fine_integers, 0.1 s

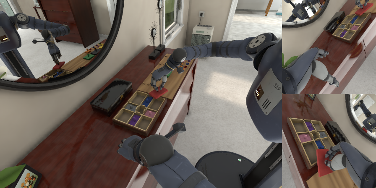R 519 -244 879, 4 0 -100, 97 26 4, 6, tips 15 36 124, 24 57 125, 6 57 125, -11 43 56, -22 42 51. L 539 226 951, 0 0 -100, -77 64 0, 96, tips 15 12 123, 21 -106 124, 4 -106 125, -13 -107 122, -28 -104 102. Base. Camera 443 475 1461, 19 -73 -65, -98 -18 -9
51874,-24386,87893,18952,24616,321,590,1481,3624,12424,2370,5708,12544,645,5721,12467,-1052,4267,5570,-2203,4198,5104,53883,22558,95115,-13328,28416,34,9600,1505,1199,12309,2111,-10566,12424,396,-10619,12530,-1255,-10690,12154,-2815,-10437,10222,0,0,0

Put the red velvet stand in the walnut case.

52192,-21924,87739,16923,25984,523,0,1596,4644,12103,2300,5103,12337,652,5422,12328,-1073,4293,5529,-2136,4109,5172,53888,22554,95116,-13329,28419,30,9600,1503,1197,12309,2112,-10565,12424,396,-10618,12530,-1257,-10691,12154,-2817,-10436,10223,2,-1,2
